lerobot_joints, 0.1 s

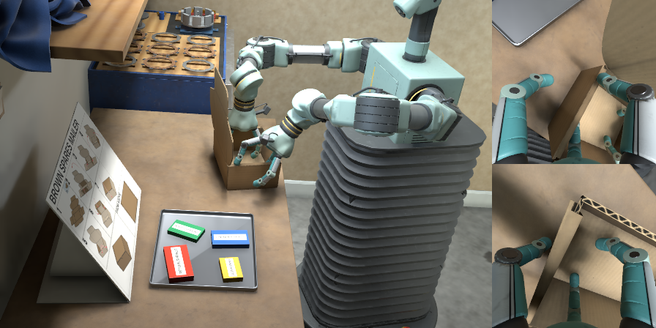R joints 87 17 -84 90 -135 122 127, 505 -49 869, -1 -6 -100, 9 99 -6, 76, tips 0 -47 147, 39 23 147, -40 24 147. L joints 115 36 -120 127 -142 78 55, 518 151 917, 57 -2 -82, 76 -37 54, 73, tips 0 48 147, 38 -22 147, -37 -20 147. Torso joints 271. Base. Camera 922 1489 1787, -24 -82 -52, -97 23 8
{"right_j1.pos": 87.4, "right_j2.pos": 16.6, "right_j3.pos": -84.4, "right_j4.pos": 90.2, "right_j5.pos": -134.9, "right_j6.pos": 121.6, "right_j7.pos": 127.0, "right_grip.pos": 54, "right_thumb_x.pos": 0.0, "right_thumb_y.pos": -47.0, "right_thumb_z.pos": 147.0, "right_index_x.pos": 38.9, "right_index_y.pos": 23.0, "right_index_z.pos": 146.6, "right_middle_x.pos": -39.8, "right_middle_y.pos": 24.1, "right_middle_z.pos": 146.6, "left_j1.pos": 115.4, "left_j2.pos": 35.9, "left_j3.pos": -119.7, "left_j4.pos": 127.0, "left_j5.pos": -141.5, "left_j6.pos": 78.5, "left_j7.pos": 55.3, "left_grip.pos": 52, "left_thumb_x.pos": 0.0, "left_thumb_y.pos": 47.9, "left_thumb_z.pos": 147.0, "left_index_x.pos": 37.9, "left_index_y.pos": -21.7, "left_index_z.pos": 146.8, "left_middle_x.pos": -37.5, "left_middle_y.pos": -19.6, "left_middle_z.pos": 146.6, "t1.pos": 271.1, "forward.pos": 0.0, "left.pos": 0.0, "turn_left.pos": 0.0}

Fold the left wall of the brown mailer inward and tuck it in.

{"right_j1.pos": 87.0, "right_j2.pos": 16.0, "right_j3.pos": -85.7, "right_j4.pos": 89.6, "right_j5.pos": -135.7, "right_j6.pos": 121.5, "right_j7.pos": 127.2, "right_grip.pos": 56, "right_thumb_x.pos": 0.0, "right_thumb_y.pos": -46.9, "right_thumb_z.pos": 147.0, "right_index_x.pos": 41.9, "right_index_y.pos": 29.0, "right_index_z.pos": 148.6, "right_middle_x.pos": -40.5, "right_middle_y.pos": 20.2, "right_middle_z.pos": 147.4, "left_j1.pos": 114.3, "left_j2.pos": 35.2, "left_j3.pos": -120.4, "left_j4.pos": 125.5, "left_j5.pos": -139.9, "left_j6.pos": 78.0, "left_j7.pos": 53.8, "left_grip.pos": 40, "left_thumb_x.pos": 0.0, "left_thumb_y.pos": 41.1, "left_thumb_z.pos": 146.0, "left_index_x.pos": 31.9, "left_index_y.pos": -18.2, "left_index_z.pos": 145.3, "left_middle_x.pos": -29.0, "left_middle_y.pos": -19.1, "left_middle_z.pos": 145.1, "t1.pos": 270.4, "forward.pos": 0.0, "left.pos": -0.1, "turn_left.pos": 0.0}
